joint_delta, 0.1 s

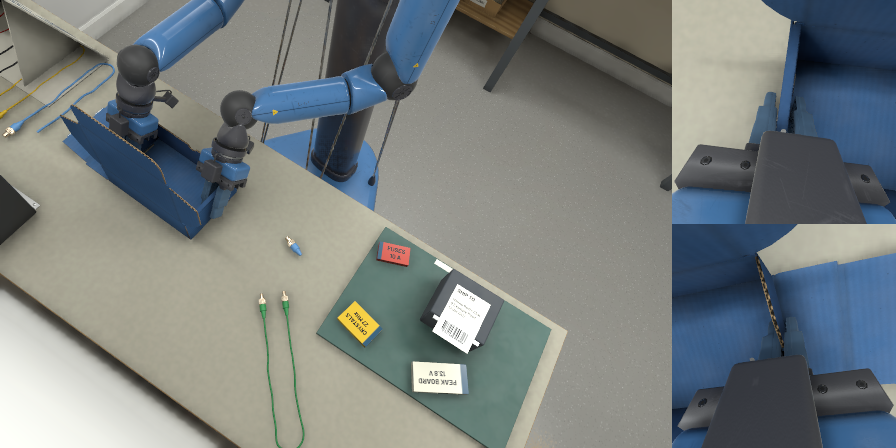R joints -8 0 94 -2 -69 3, 524 -162 840, 43 3 -90, 8 -100 1, 7. L joints -33 -3 93 -31 -66 41, 497 68 853, 61 17 -77, 7 -99 -16, 20. Torso joints 757. Base. Camera 758 468 1754, -41 -18 -89, -62 77 13

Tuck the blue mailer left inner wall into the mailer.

R507502488511507490497 L497512456486511518497 T499 B500500500
